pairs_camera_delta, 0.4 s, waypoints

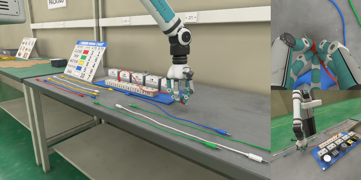R 188 37 750, 5 97 23, -69 -14 71, 11, tips 0 -24 145, 11 -4 146, 5 6 145, -4 6 144, -10 -3 147. Camera 302, 2 -96 -29

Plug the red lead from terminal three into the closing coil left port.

position x=-1 y=-11 z=-4 rotation rx=-0.3 ry=+0.4 rz=+0.6 grip=+5 thumb thumb_x=+0 thumb_y=+22 thumb_z=-13 index index_x=-32 index_y=+11 index_z=-27 middle middle_x=-19 middle_y=-25 middle_z=-26 ring ring_x=+18 ring_y=-25 ring_z=-26 little little_x=+34 little_y=+11 little_z=-29
